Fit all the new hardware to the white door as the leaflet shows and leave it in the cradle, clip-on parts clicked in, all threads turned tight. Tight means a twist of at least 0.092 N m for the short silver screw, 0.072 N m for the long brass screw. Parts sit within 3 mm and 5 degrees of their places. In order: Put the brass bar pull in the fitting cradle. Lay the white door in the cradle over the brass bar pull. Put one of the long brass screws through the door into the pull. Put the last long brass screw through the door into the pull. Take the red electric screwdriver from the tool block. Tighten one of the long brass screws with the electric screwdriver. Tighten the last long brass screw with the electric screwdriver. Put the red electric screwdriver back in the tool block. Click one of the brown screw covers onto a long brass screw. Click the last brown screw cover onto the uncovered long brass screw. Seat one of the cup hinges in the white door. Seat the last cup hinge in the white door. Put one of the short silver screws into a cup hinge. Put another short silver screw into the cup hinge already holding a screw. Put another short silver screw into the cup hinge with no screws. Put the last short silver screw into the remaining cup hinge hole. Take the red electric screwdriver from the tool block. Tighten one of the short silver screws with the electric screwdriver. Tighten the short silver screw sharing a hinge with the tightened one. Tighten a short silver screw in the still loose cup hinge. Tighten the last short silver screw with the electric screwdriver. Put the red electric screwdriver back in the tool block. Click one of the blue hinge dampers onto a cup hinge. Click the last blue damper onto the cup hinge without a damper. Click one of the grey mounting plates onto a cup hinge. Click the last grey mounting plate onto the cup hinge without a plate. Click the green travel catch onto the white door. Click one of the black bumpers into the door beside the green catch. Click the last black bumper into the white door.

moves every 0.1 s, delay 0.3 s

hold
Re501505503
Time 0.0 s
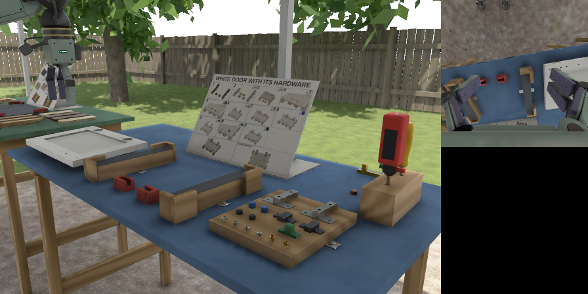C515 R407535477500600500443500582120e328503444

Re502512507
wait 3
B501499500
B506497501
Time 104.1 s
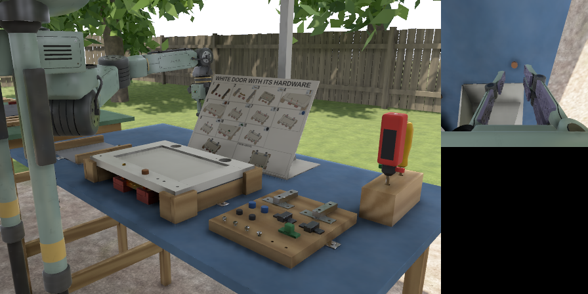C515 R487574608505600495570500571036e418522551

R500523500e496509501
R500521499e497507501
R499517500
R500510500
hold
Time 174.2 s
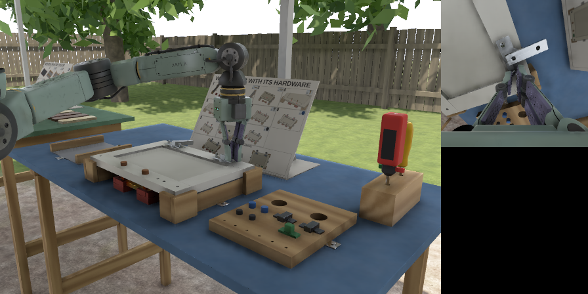C515 R510570483500600500592500540008e421523495

hold
hold
R500496500
R500488500
R502483500500502500540e502490497
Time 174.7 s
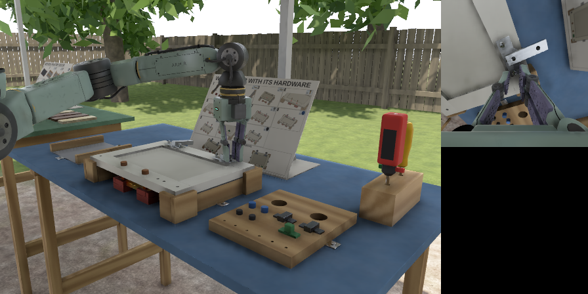C515 R509570483500600500592500540018e421523495

R504484499500505500540e505490496
R506484499500509500540e508492495
R509482498500513500538e511493494
R512479497500516500500e514491492
R513479497500517500500e515491491
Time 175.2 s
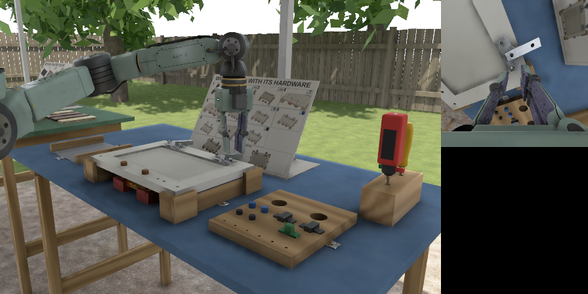C515 R511562483500600500595500533032e423519494

R512479498500518500500e516490490
R512479498500518500500
R512479498500517500500
R512479498501517500500
R512478498501517500500
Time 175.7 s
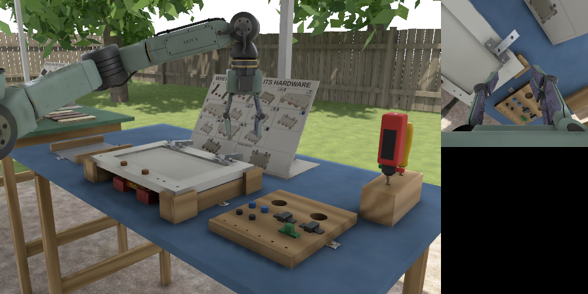C515 R518551481500600499600500501062e431514489

R512478497500517499500
R512479497500517499500
R512479498500517500500
R512479498501517500500e515487483
R512480497501517500500e515486482
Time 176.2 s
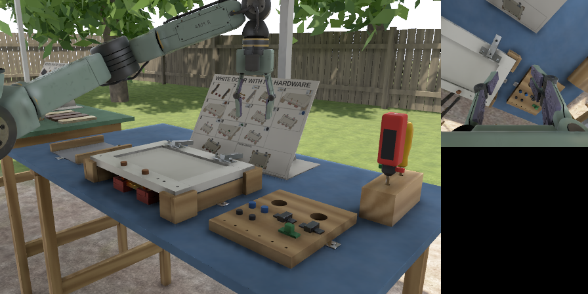C515 R525538480500600500594500465062e440509482

R512479497500517500500
R512480498500516500500
R511483499501514499500
R508487499501511499500
R504491499501506500500
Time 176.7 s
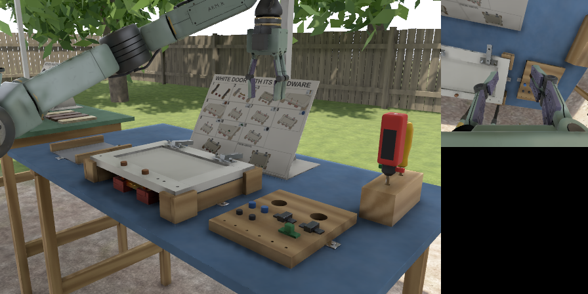C515 R531527479499600500580500440062e449503471

R502496499500503500500
hold
hold
hold
B500499500
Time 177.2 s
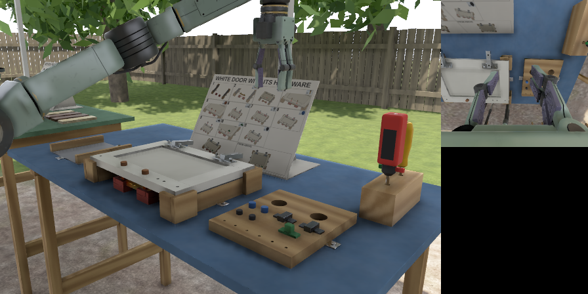C515 R533523479500600500573500431062e453501466

B501495500
B502490500
B504484500
B505478500
B506474500
B507470501
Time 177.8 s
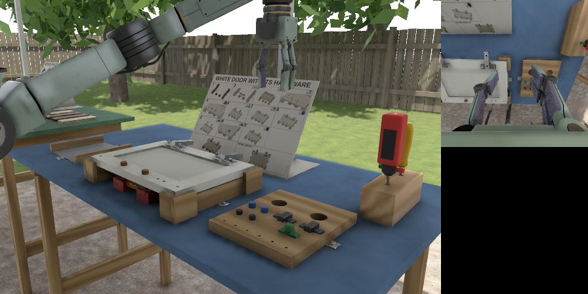C515 R536523476500600500573500431062e456501464

B507467501
B508463500
B509461500
B509459500
B509459501
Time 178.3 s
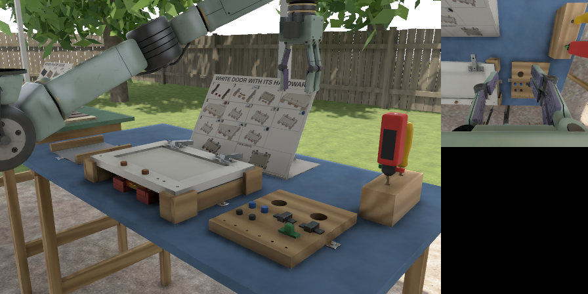C515 R551523467500600500573500431062e470501455

B509459501
B509459500
B509459500
B509462500
B509464501
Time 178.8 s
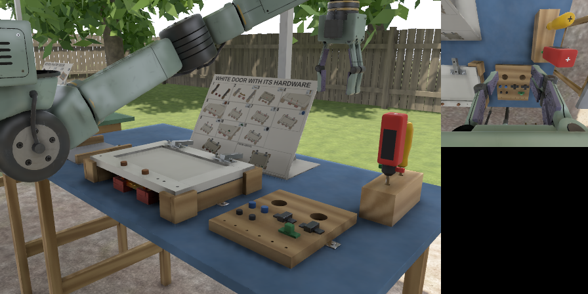C515 R571523455500600500573500432062e490501443

B508467501
B506471500
B505476500
B504480500
B503485500
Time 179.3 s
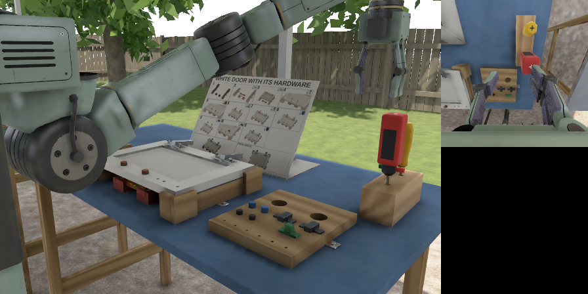C515 R587523445500600500573500432062e507501433

B502490500
hold
hold
hold
hold
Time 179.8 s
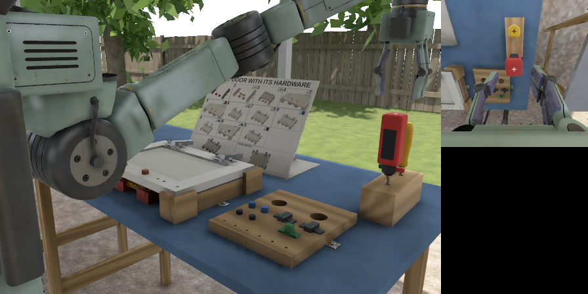C515 R593523441500600500573500432062e513501429

hold
R500511500
R500525499500499500500
R500536500
R500540500500499500500
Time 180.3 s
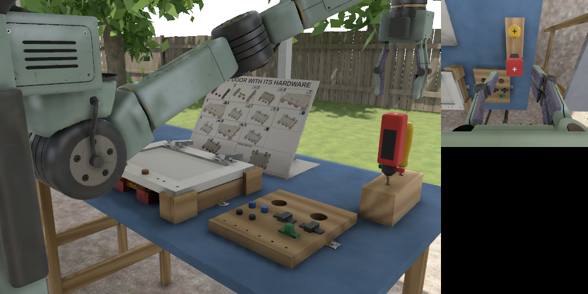C515 R593525441500600500573500432062e512502430

R499543500e490521519
R500541500499499500500e491519515
R500535500499498500500e493518512
R500526499e496514508
R500514500
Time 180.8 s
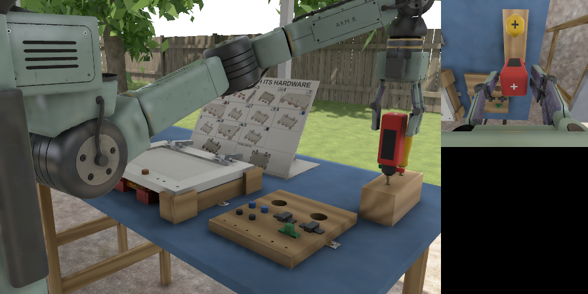C515 R593547441500600500574500433062e507513440

R500504500
hold
R500500500500500500460
R500500500500500500460
R500500500500500500460
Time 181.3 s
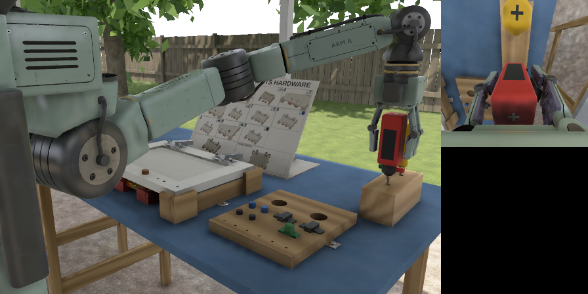C515 R593554441500600500575500434062e506517442

R500500500500500500460
R500500500500500500460
R500500500500500500460
R500500500500500500490
R500500500500500500490
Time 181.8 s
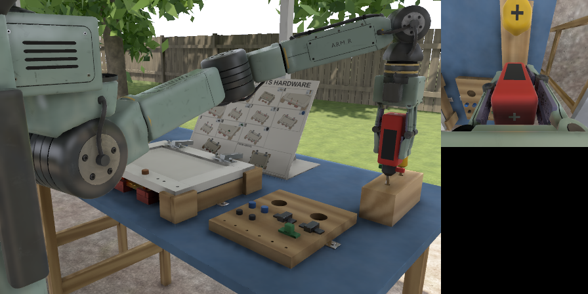C515 R593554441500600500575500434042e506517442

R500500500500500500490
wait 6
R500501500
hold
hold
R500485500
R500469500
R500459499
R497461501e504479488
R488472508500498500500e492482499
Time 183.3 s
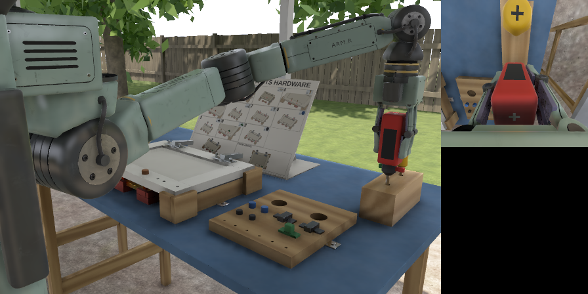C515 R593550441500600500575500434041e507515441

R476482516500496500500
R466491524500495500500
R459495529500494500500
R456498531500493501500e458501525
R455497531500493501500e455494520
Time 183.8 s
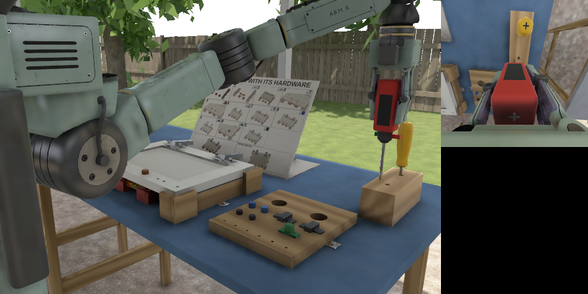C515 R586535446500600500578500437041e500508443

R457497529499493500500e455490515
R457497529499493500500e457493513
R457497530500493501500e460498511
R457498530500493501500e462501509
R456498530500493501500e463501507
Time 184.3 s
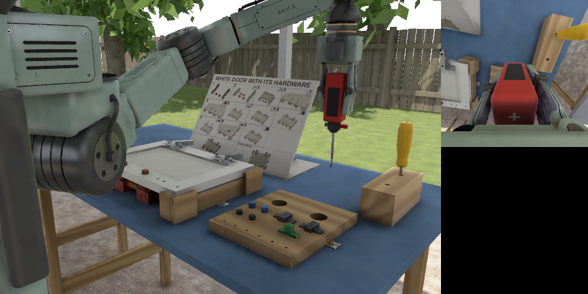C515 R562534462501600500585500448041e476506454

R456497530500493500500e464501506
R456497530500493500500e464501504
R456497530499493500500e467501502
R457497529500493501500e470501500
R456497530500493501500e469494496
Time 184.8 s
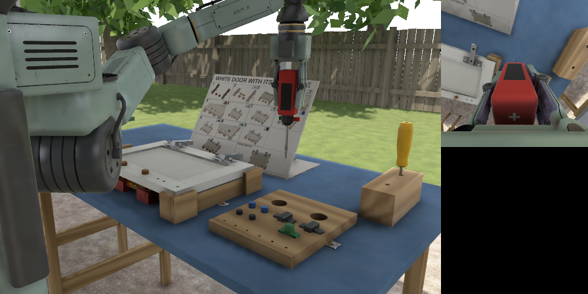C515 R538533479501600501591500459041e455506458

R457497530500493500500e469489493
R457497530500493500500e473493494
R457497529500493500500e477498496
R456497530501493501500e479500496
R457497530501493501500e482500495
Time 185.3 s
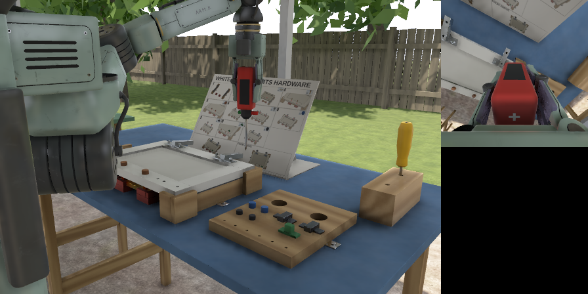C515 R514532495500600500596500472041e438504456

R456497530500493500500e485500496
R457497530500493500500e487501496
R457498529500493500500e491500498
R458498529501493501500e494499498
R458497529501493501500e498500499
